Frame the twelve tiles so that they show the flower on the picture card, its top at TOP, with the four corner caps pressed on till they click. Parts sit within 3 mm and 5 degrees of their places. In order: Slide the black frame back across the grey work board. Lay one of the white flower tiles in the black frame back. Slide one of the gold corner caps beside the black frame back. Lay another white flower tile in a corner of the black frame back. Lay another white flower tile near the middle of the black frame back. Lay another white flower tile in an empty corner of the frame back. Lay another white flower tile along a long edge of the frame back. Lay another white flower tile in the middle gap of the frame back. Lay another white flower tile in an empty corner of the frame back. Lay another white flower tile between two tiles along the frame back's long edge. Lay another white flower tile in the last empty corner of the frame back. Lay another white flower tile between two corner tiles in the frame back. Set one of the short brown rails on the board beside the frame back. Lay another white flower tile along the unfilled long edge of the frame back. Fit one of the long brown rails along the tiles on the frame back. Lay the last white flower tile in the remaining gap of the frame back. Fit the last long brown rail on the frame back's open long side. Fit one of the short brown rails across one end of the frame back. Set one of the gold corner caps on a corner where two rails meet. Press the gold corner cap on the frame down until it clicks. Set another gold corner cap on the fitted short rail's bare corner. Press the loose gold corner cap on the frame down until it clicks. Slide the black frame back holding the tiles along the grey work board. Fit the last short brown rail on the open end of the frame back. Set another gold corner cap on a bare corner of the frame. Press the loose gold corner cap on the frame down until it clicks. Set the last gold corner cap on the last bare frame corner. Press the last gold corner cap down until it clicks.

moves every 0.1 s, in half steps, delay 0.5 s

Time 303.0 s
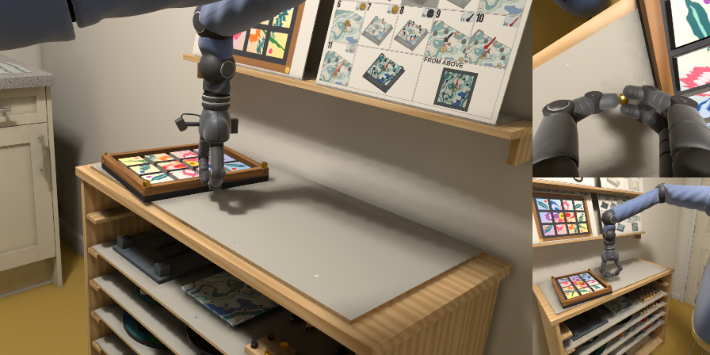C519 R472607552501600500479501598003t500485658i515512660m485510659e524479472

R396490569e429508584
R396488569e429512578
R397490568e422510577
R397490568e417506573
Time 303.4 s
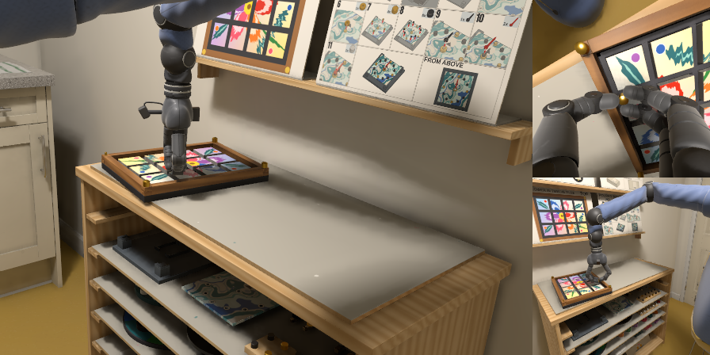C519 R450605567501600499479501598003t500485658i515512660m485510659e510479493

R404490564e420506565
R428492547e439508547
R454494528e463508528
R475496515501500501500e482506513
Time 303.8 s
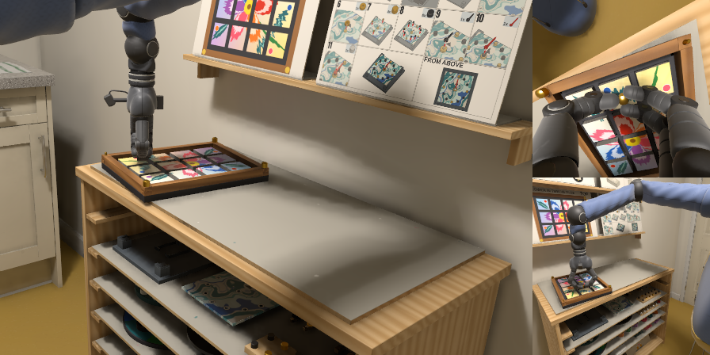C519 R427603583500600499479501598003t500485658i515512660m485510659e493480512

R487498507
R494496503
hold
R497498500
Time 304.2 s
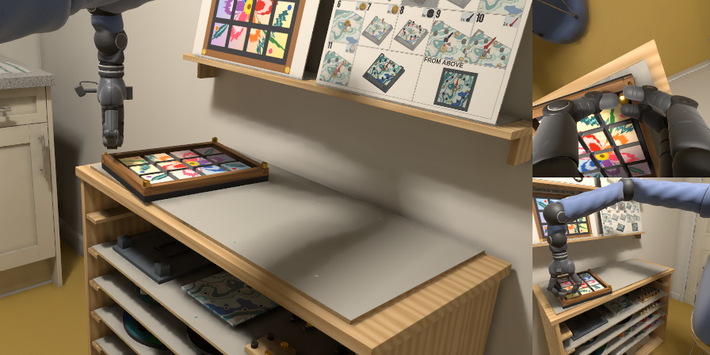C519 R409602595501600499479501598003t500485658i515512660m485510659e479480522

hold
hold
hold
hold
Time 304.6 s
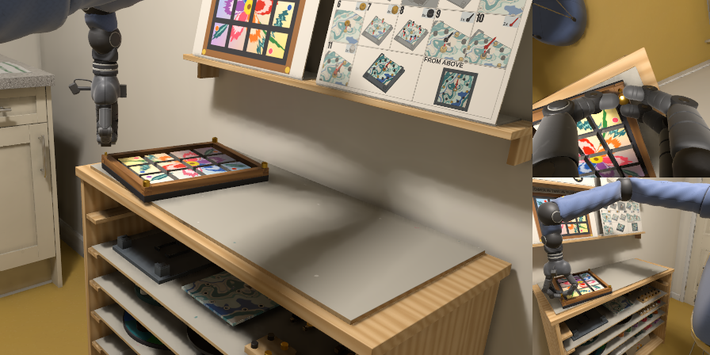C519 R407602597500600500479500598003t500485658i515512660m485510659e477480523

R497504494
R495510490
R497514492
R497514494
R497510497
R497506500
R497506500
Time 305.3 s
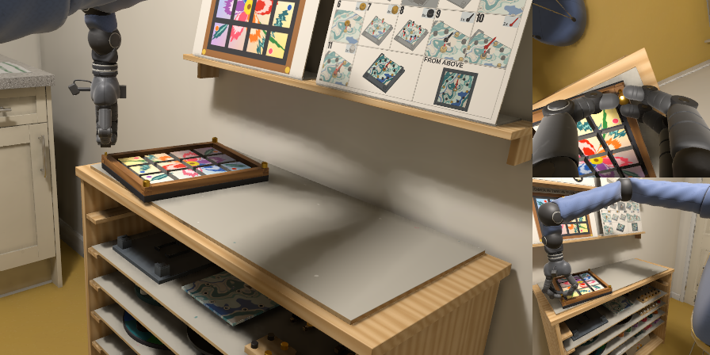C519 R406603596500600500479500598003t500485658i515512660m485510659e478481523

R499506499
R499506499
R497506500
hold
